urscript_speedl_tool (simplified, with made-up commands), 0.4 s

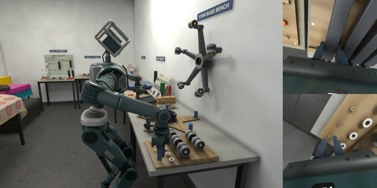R 89 461 686, 1 100 0, 48 -1 88, 20. L -38 438 1620, -1 100 0, 20 0 -98, 33. Base. Camera 500, 0 23 97, 100 0 0

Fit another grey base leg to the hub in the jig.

right: speedl(in_tool([0.000, 0.000, 0.000, 0.00, 0.00, 0.00]), a=5)
right: rq_move(208)
left: speedl(in_tool([0.013, 0.018, -0.162, 0.00, 0.02, -0.12]), a=5)
left: rq_move(253)
set_base([0.000, 0.000, 0.000])
